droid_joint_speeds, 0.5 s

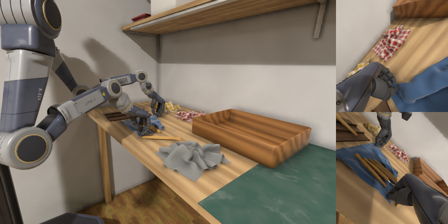R joints -54 -14 27 116 -10 -64 25, 402 -104 780, 9 2 -100, 99 11 9, 0, tips 13 44 125, 20 51 126, 2 48 126, -12 47 122, -27 49 109. L joints -8 37 -4 64 5 -71 -5, 608 86 777, -12 3 -99, -95 29 12, 7, tips 15 -34 124, 21 -58 125, 4 -53 126, -13 -54 122, -28 -55 109. Torso joints 554. Base. Camera 74 -766 1070, 56 78 -27, 81 -58 1

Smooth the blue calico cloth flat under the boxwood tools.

[0.00, 0.00, 0.00, 0.00, 0.00, 0.00, 0.00, 1.00, 0.000, 0.000, 0.000, 0.000, 0.000, 0.000, 0.000, 0.000, 0.000, 0.000, 0.000, 0.000, 0.000, 0.000, 0.000, 0.00, -0.02, 0.00, 0.03, 0.00, 0.01, 0.00, 1.00, 0.000, -0.013, 0.000, 0.000, 0.014, 0.000, 0.000, 0.010, 0.000, 0.000, 0.009, 0.000, 0.000, 0.008, 0.000, 0.000, 0.000, 0.000, 0.000]
